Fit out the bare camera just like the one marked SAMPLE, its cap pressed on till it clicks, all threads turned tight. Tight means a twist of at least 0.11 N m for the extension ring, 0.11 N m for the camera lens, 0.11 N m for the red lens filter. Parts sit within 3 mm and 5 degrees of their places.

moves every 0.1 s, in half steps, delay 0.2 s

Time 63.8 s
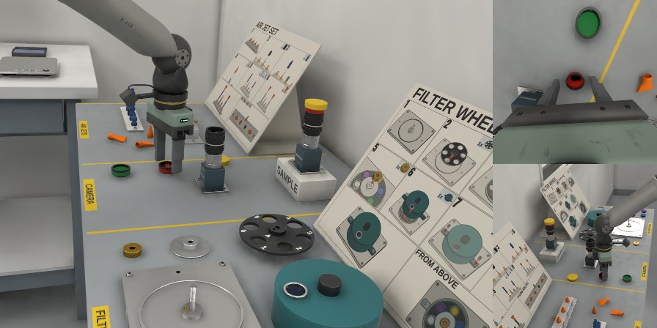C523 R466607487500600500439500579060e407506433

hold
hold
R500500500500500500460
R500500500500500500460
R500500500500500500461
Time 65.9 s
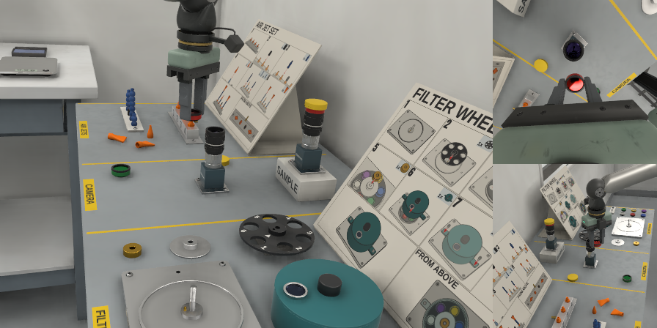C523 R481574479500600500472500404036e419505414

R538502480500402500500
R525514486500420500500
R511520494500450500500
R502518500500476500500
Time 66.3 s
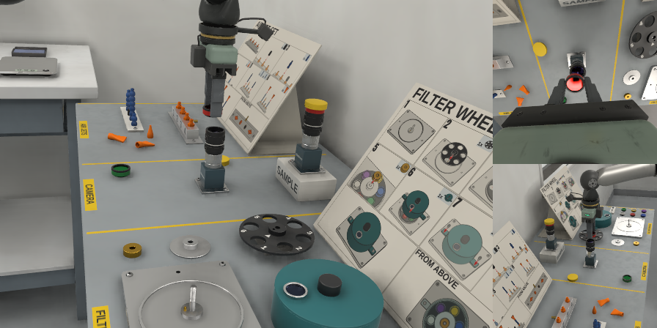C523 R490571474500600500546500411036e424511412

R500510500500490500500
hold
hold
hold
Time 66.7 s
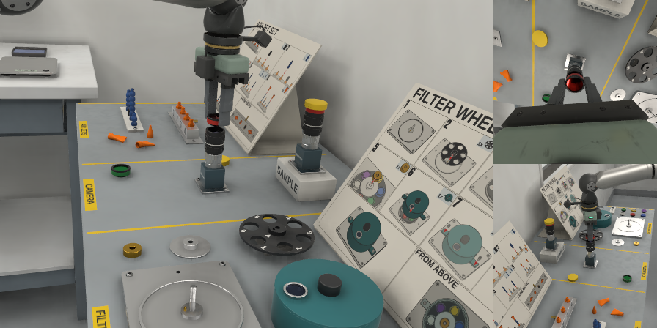C523 R491574473500600500561500421036e425512411

R500514500500502500500
R498526502500506500500
R500520502500530500500
R500504500500560500500
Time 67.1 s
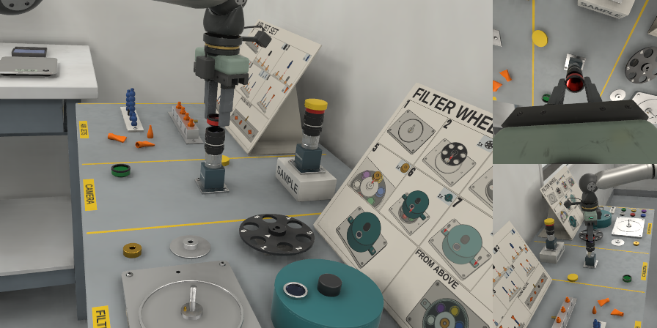C523 R491576473500600500560500420036e425512411

R500502500500584500500
R500502500500600500500
R500502500500606500500
R500502500500608500500
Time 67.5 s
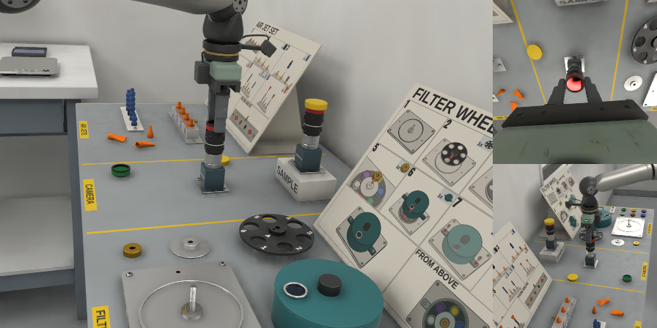C523 R490577473500600500513500401036e424511413

R500502500500608500500
R500502500500608500500
R500502502500608500500
R500502502500608500500
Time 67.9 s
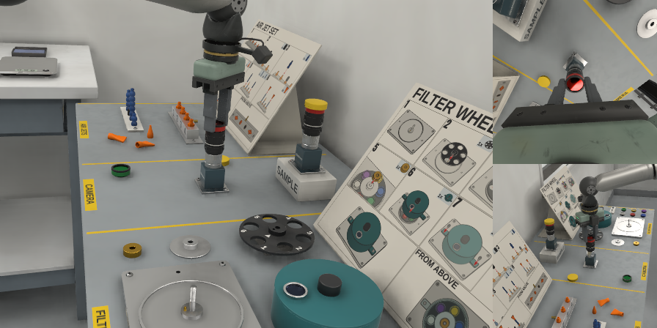C523 R490577473500600500435500424036e421509416

R500502502500608500500
R500502500500608500500
R502502500500608500500
R502502500500608500500
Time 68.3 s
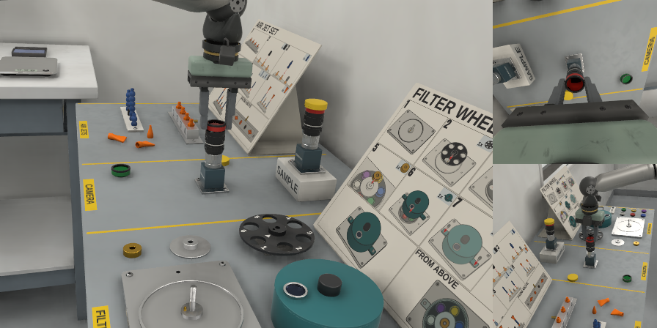C523 R490577473500600500400500497036e419508419

R500502502500608500500
R500502502500608500500
R502502500500608500500
R502502500500608500500
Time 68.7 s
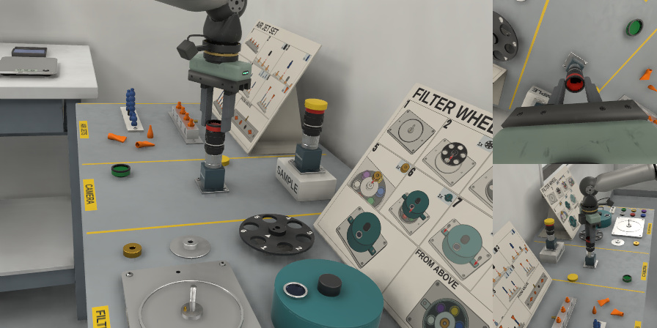C523 R490577473500600500431500572036e416508423

R502502500500608500500
R502502500500608500500
R502502500500608500500
R502502500500608500500
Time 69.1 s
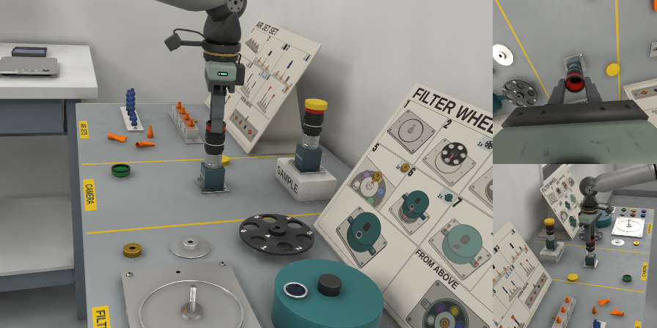C523 R490577473500600500507500600036e414508426

R502502500500608500500
R502502500500608500500
R500502500500608500500
R500502500500608500500
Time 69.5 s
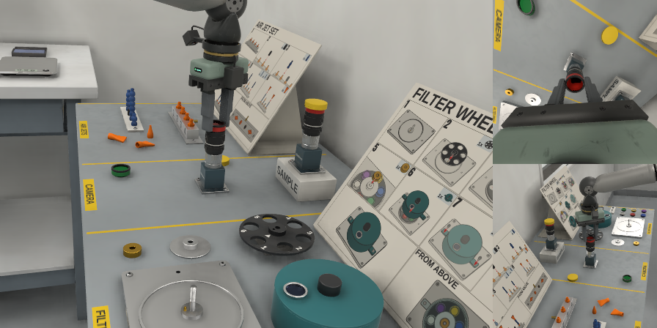C523 R490577473500600500579500561036e412508430

R500502500500608500500
R500502500500608500500
R500502500500608500500
R500502500500604500500
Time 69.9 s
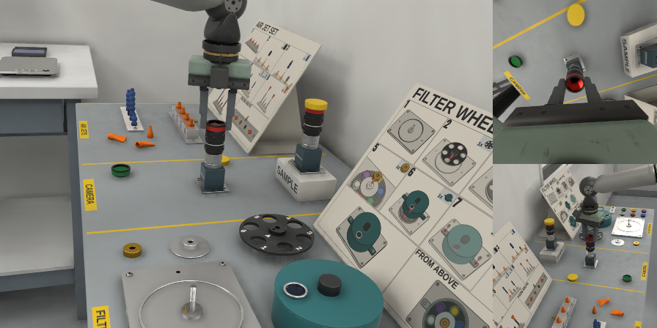C523 R490577473500600500598500483036e410509433

R500502500500590500500
R500502500500572500500
R500502500500542500500
hold
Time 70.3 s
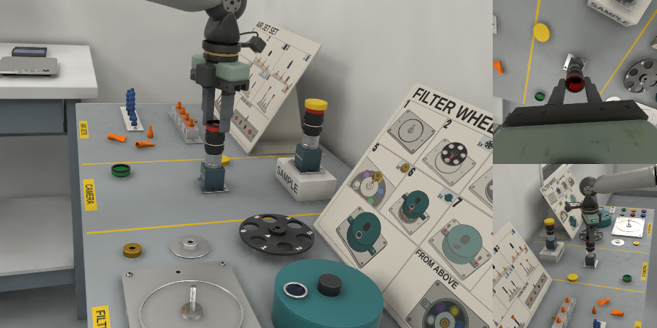C523 R490578473500600500561500421036e408510436

hold
R500502500500498500511
hold
hold
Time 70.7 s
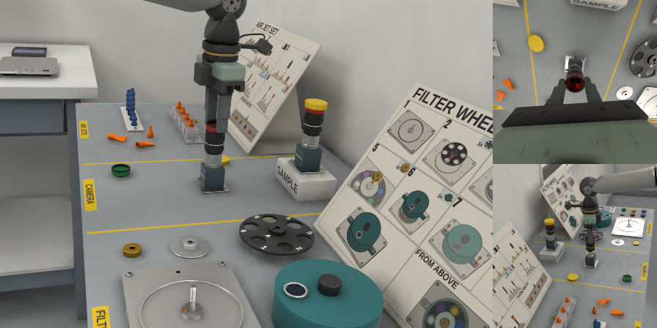C523 R490578473500600500551500414039e408511436

hold
R500498500500496500500
R500500500500470500500
R500500500500440500500
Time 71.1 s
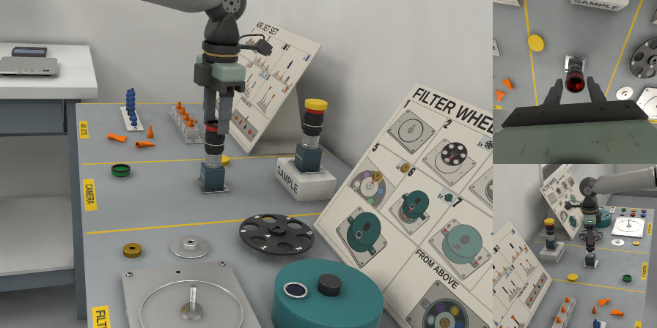C523 R490578473500600500552500415047e408511436

R500500500500414502500
R500500500500398500500
R500500500500394500500
R500498500500392500500
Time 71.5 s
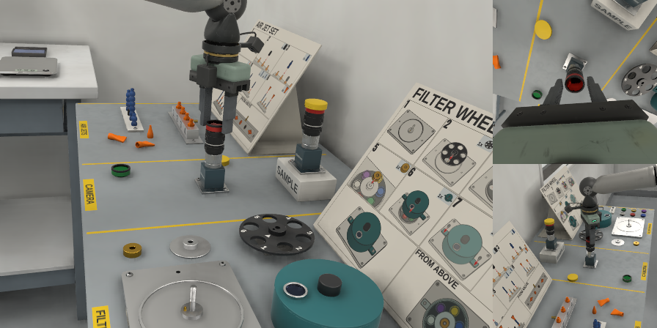C523 R491578473500600500592500461047e410510434

R502500500500392500500
R500500500500392500500
R500500500500392500500
R500500500500392502500
